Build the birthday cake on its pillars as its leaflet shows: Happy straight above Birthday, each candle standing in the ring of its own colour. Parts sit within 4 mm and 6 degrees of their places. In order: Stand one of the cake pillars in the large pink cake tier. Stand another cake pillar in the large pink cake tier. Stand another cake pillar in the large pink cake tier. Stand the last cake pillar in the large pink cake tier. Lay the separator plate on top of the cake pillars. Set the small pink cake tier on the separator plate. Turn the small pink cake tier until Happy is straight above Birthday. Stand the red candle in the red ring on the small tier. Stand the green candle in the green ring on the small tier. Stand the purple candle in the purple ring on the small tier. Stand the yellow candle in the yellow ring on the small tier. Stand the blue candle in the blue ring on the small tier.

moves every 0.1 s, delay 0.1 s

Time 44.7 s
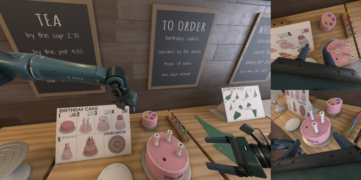C524 R572595309432557545555500583110e614600219 L488569347514589543595499470045e412508300

L448500523500490501500
L448500523500490501500
L449500523500491500500e476510486
L449500523500491500500
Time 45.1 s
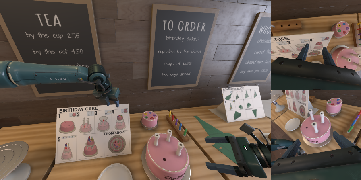C524 R572595309432557545555500583110e614600219 L466569357508589545599499484045e399514295

L448499524500490501500
L448500524500490501500
L449501523500491500500
L449503523500491500500
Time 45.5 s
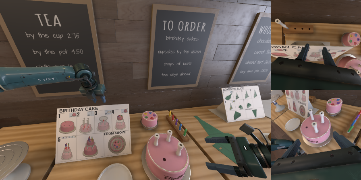C524 R572595309432557545555500583110e614600219 L441570368501589545600499499045e389521289

L450508523500491501500
L450513522500491501500
L452518521501491500500
L454523520501491500500
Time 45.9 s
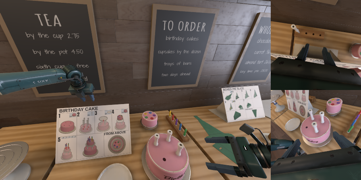C524 R572595309432557545555500583110e614600219 L422574376495589545599500510045e386525288

L456528520500492500500
L457531520500492500500
L458531519500492500500e502518509
L460530518500493501500
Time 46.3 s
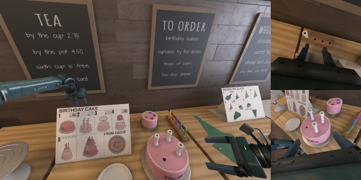C524 R572595309432557545555500583110e614600219 L401587385490590543597499524045e385533290

L467525515500494501500
L475518511501495500500
L487509506
hold
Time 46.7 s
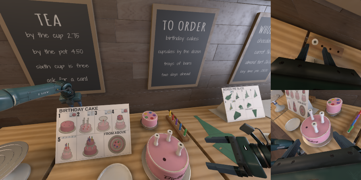C524 R572595309432557545555500583110e614600219 L390595390487589543595500531045e387536293

hold
hold
L497511506
L494521511
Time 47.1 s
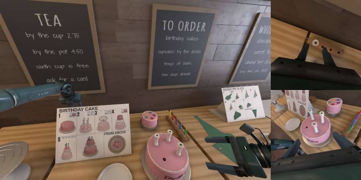C524 R572595309432557545555500583110e614600219 L389597391487589543595500531045e388537294

L495527513
L496526513
L497524512
L497520510
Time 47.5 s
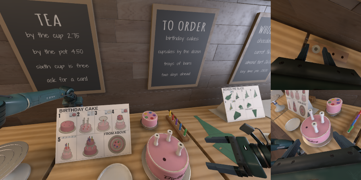C524 R572595309432557545555500583110e614600219 L387608396487589543595500531045e393543300

L498512505
hold
hold
L500499500500500500460
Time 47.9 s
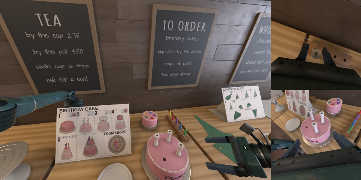C524 R572595309432557545555500583110e614600219 L386611398486589543595500531045e395545301

L500500501500500500460
L500500501500500500460
L500500500500500500465
hold
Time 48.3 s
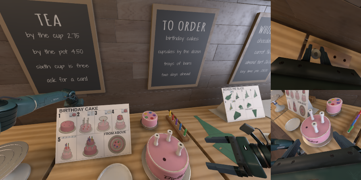C524 R572595309432557545555500583110e614600219 L386611398486589543595500531025e395545301

hold
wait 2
L500486500
L500471500
L501459500
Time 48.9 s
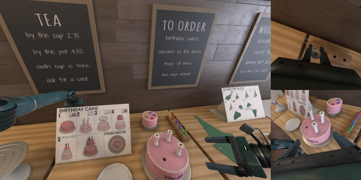C524 R572595309432557545555500583110e614600219 L386609398486589543595500531025e395544301

L504456498
L512454494500502500500
L520453489500504500500e493477490
L525453486500505500500
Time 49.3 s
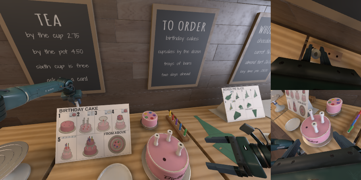C524 R572595309432557545555500583110e614600219 L389591397487589543596499529025e392536298

L528454485499505500500
L529455484499506500500
L530455484500506500500
L530454484500505500500
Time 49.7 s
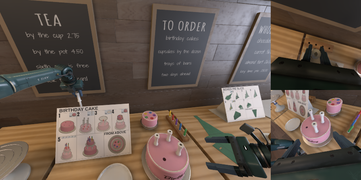C524 R572594309432557545555500583110e614600219 L400571390490589544598500522025e390528293

L530455485500505500500
L533458484500507500500
L536462481499507500500e506481496
L541469478499508500500
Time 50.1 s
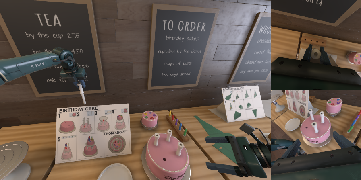C524 R572594309432557545555500583110e614600219 L415550383495589545599500512025e391519291

L546478476500509500500
L548488474500509500500
L549495474500509500500
L550499474499510500500e507491501
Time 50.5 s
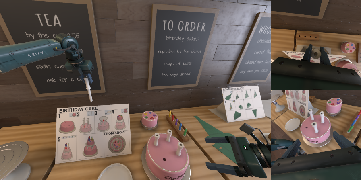C524 R572595309432557545555500583110e614600219 L432542374499589545600500501025e392516290

L551500473499510499500e509490502
L551500473500509499500e510491504
L550501473500509500500e513490505
L550501473499510500500e516489507
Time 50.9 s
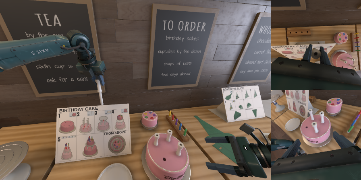C524 R572594309432557545555500583110e614600219 L454541362506589545599500487025e396512291

L551500473499510500500e518488507
L551500473500510499500
L550500473500510500500
L550501473500510500500
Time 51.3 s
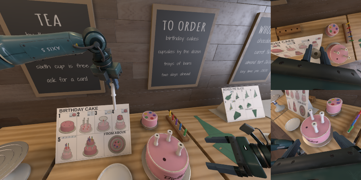C524 R572595309432557545555500583110e614600219 L478542350513589543596500471025e406506295

L550504473500509500500
L549510473500509499500e528490508
L547516474500509499500e529492508
L544524476500509500500e529497510
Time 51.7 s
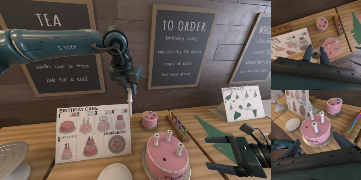C524 R572595309432557545555500583110e614600219 L497544339518589542592500460025e415502298

L541532478499508500500e529501512
L537538480499507499500
L534540481500507499500
L533541481500507500500
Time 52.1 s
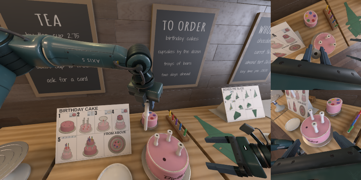C524 R572595309432557545555500583110e614600219 L515556330523589539586500450025e428502303

L533542482500507500500
L533542482500506500500
L531540483500506499500
L523535487500505499500e528511505
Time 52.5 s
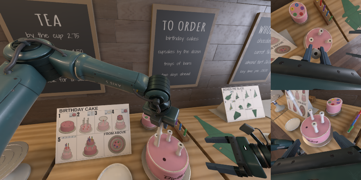C524 R572595309432558545555500583110e614600219 L531576321526589536581500441025e447509309

L513527492
L506515496500501500500
hold
hold
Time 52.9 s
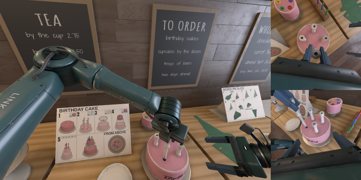C524 R572594309432557545555500583110e614600219 L536586318528589535578500438025e452511310

hold
L500505501
L500511501
L500516500
L500518500
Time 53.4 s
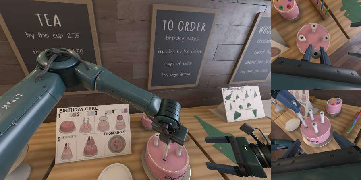C524 R572594309432557545555500583110e614600219 L536589319528589535578500438025e453513311

L500524500
L499531500
L500532500
L500529500
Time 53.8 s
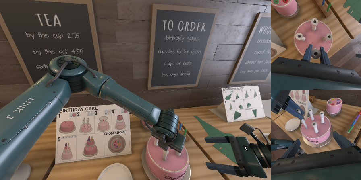C524 R572594309432557545555500583110e614600219 L536599319528589535578500438025e455517312

L500522500e507510503
L500516500
L500508500
hold
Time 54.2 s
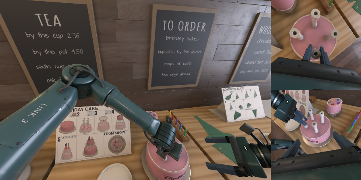C524 R572595309432557545555500583110e614600219 L537609319528589535578500438025e458523314

L500500500
hold
L500500500500500500517
hold
hold
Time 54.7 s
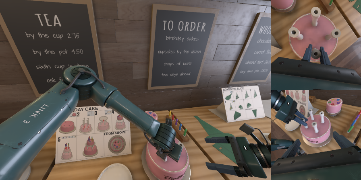C524 R572595309432557545555500583110e614600219 L537610319528589535578500438030e458523314

hold
hold
hold
hold
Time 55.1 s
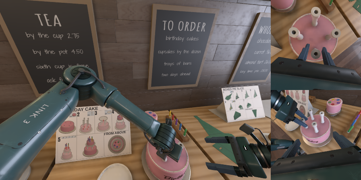C524 R572595309432557545555500583110e614600219 L537610319528589535578500438042e458523314

hold
hold
hold
hold
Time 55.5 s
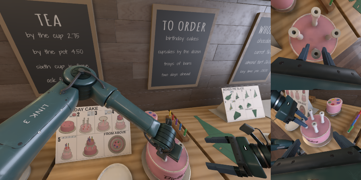C524 R572595309432557545555500583110e614600219 L537610319528589535578500438042e458523314

hold
R500502500502501504500 L496489495
R500504499504503509500 L491478490500500500497
R500505498506505513500 L484474486500497500500
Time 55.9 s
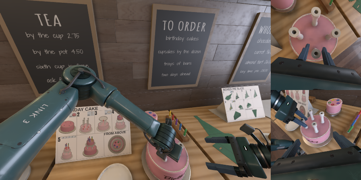C524 R572595309431556546556500583110e613601218 L536608318528589535578500438042e457522314

R500506499507505515500 L478479484500492500496
R501507499507506516500 L474496486499487500500e494489495
R501506498508506516500 L472514489499484501497
R501506498508506516500 L471524490499482501500
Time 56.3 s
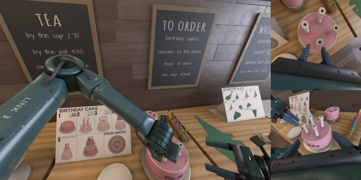C524 R572597309425535556561505579110e604609210 L528600312525589538584499446037e452515312

R501507498508506516500 L472526490499482500496
R502507498508506517500 L471526490499482500500
R502506498508506517500 L471526490500482501497
R502506498507506516500 L472525490500482501500e506516505
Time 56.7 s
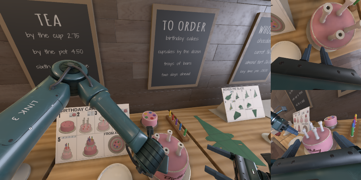C524 R574600307425506566566512574110e586618203 L514612307512590542596499473027e453522315

R503506497507506515500 L472526490499482500497e505518504
R502505498506504513500 L472525490499482500500
R501504499505503510500 L473524490499482501500
R501502499503502505500 L478520491499485501500e497525506
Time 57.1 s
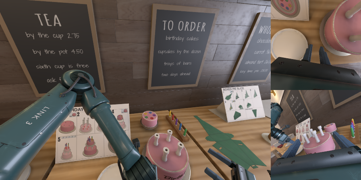C524 R575602306431487571568519570110e577620202 L503622303502590543600499496024e454528316

L484515494500489500500e491527506
R500500500 L491508497e491519504
L497502499500498500497
L500500500500500500497
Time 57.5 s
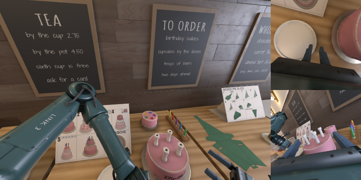C524 R575603306433482572569520570110e574621202 L496629300495591542599500513024e451538318

hold
L500500500
hold
hold
L500510503e495514502
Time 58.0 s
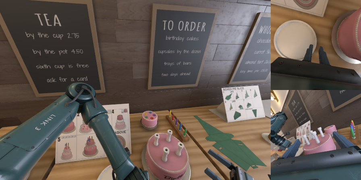C524 R575603306433482572569520570110e574621202 L496628300495591542599500513021e451538318

L500521507e491528503
L499523509e487531503
L499519508e486527501
L499514506
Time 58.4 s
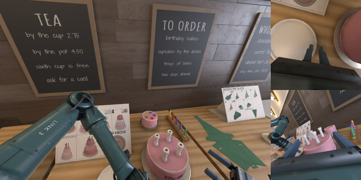C524 R575603306433482572569520570110e574621202 L496637304495591542599500513021e446550319

L499510505
L500506502
hold
hold
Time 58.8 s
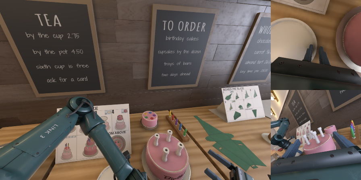C524 R575603306433482572569520570110e574621202 L495640305494591542599500513021e446552319

L500501500500500500479
hold
hold
hold
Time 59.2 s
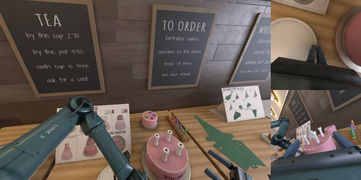C524 R575603306433482572569520570110e574621202 L495640305494591542599500513007e446552319

L500500500
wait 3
L500488500
L500475500
L500464501500500500500
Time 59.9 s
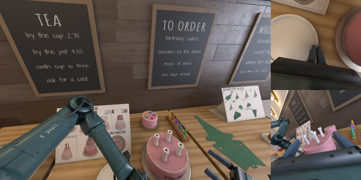C524 R575603306433482572569520570110e574621202 L495637305495591542599500513006e444549319

L502459501500501500500e493470499
L510461501500507500500e498469498
L518467502500514501500
L522474503500517501500
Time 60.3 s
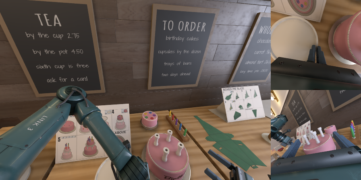C524 R575603306433482572569520570110e574621202 L498621305498591542600499506006e443537319

L524478503500518500500
L524480503500518500500
L525480503500519500500
L525480503500519500500
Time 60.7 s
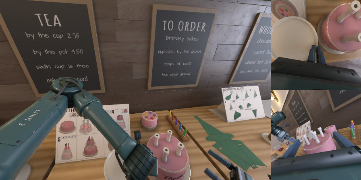C524 R575603306433482572569520570110e574621202 L507612306507591541599500483006e443532318

L524480503500518500500e502485496
L524480503500518500500e502486496
L524480502500518500500e501488497
L524480502500518500500e502490497
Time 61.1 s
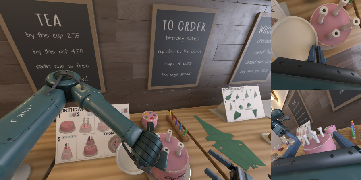C524 R575603306433482572569520570110e574621202 L519602308520591537589500454006e444525316

L524480502500518500500
L524480502500519500500
L523480502500519500500
L523480502500518500500
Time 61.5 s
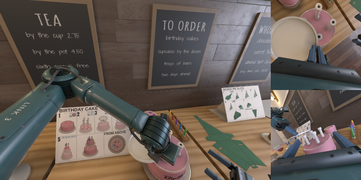C524 R575603306433482572569520570110e574621202 L528595308528591531575499434006e445523315

L524480501500518500500
L524480501501519500500
L523479501501519500500
L523480502500518500500
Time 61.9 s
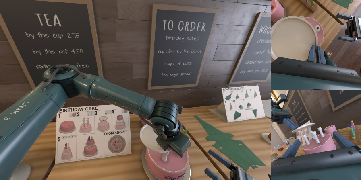C524 R575603306433482572569520570110e574621202 L538586309535591522555499416006e447522315

L522481501500517500500
L518484501500515500500
L513487501501511500500
L507493500501506500500
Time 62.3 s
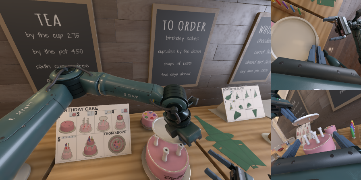C524 R575603306433482572569520570110e574621202 L547578310540591512531499405006e452523315

hold
L500500500
hold
L499501500
L495507499503501500500
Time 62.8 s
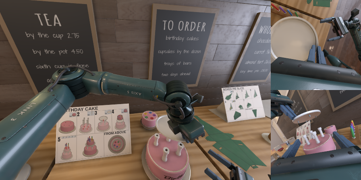C524 R575603306433482572569520570110e574621202 L548577310540591511527500404006e453523315

L490513498506503500500
L487519498507504500500
L487523498506505500500e491503502
L490527498504507500500e493508503
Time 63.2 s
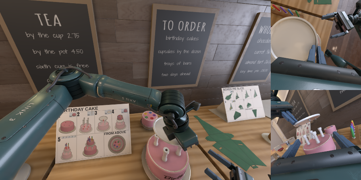C524 R575603306433482572569520570110e574621202 L544583309541590516523507403006e450524315

L493528499502507500500e494513504
L496524499500505500500e497514504
L499517499e501508502
L500509500e501503501
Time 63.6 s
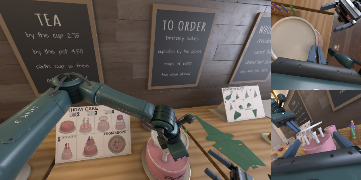C524 R575603306433482572569520570110e574621202 L542594308542589515515509402006e448529317

L500503500501500500500
hold
hold
L500503500500501500500
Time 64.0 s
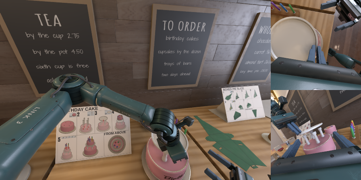C524 R575603306433482572569520570110e574621202 L542596308542589515515509402006e448530317

L500507500500502500500
L500509501
L500507501
L500504500
